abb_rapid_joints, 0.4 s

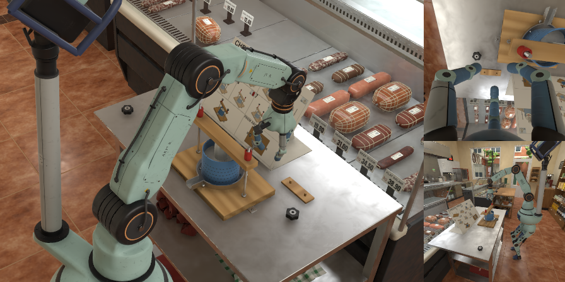R joints 11 20 93 3 61 -64, 484 -89 249, -2 2 -100, 62 79 0, 53, tips 0 -35 147, 30 17 147, -30 18 146. Torso joints 283. Base. Camera -681 -740 1388, 61 46 -65, 63 -78 4
MoveAbsJ [11.0,20.0,93.3,2.8,61.0,-64.1], vmax, fine, tool0;
g_MoveTo 53.2;
Set_thumb [0.0,-34.8,146.5];
Set_index [30.0,17.1,146.6];
Set_middle [-29.8,17.5,146.5];
Set_torso [282.5];
Set_base [0.0,0.0,0.0];

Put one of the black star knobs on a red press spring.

MoveAbsJ [16.3,28.9,91.0,2.9,53.8,-100.1], vmax, fine, tool0;
g_MoveTo 53.6;
Set_thumb [0.0,-34.9,146.5];
Set_index [30.3,17.2,146.5];
Set_middle [-30.0,17.8,146.4];
Set_base [-0.1,0.0,0.0];
